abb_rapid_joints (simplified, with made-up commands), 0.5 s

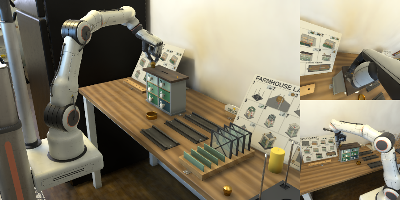R joints -31 19 74 -61 88 50, 670 234 230, 2 1 -100, 79 -61 0, 0, tips 28 61 173, 24 76 176, 9 64 89, -14 61 79, -31 60 72. Torso joints 363. Base. Camera -219 -1163 694, 48 78 -39, 85 -53 -2
MoveAbsJ [-30.9,18.6,74.3,-60.9,87.5,49.5], v10, fine, tool0;
g_MoveTo 0.0;
Set_thumb [27.6,60.6,172.7];
Set_index [24.0,75.9,175.9];
Set_middle [9.3,64.0,89.1];
Set_ring [-14.4,61.1,79.2];
Set_little [-31.4,59.7,71.8];
Set_torso [363.0];
Set_base [0.0,0.0,0.0];

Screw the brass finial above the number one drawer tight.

MoveAbsJ [-31.0,18.8,74.2,-60.8,87.4,49.3], v10, fine, tool0;
Set_thumb [22.6,63.6,172.7];
Set_index [25.2,66.9,173.6];
Set_middle [9.2,64.1,89.1];
Set_ring [-14.6,61.5,79.0];
Set_little [-30.3,58.8,72.6];
Set_base [-0.7,-0.8,-0.1];
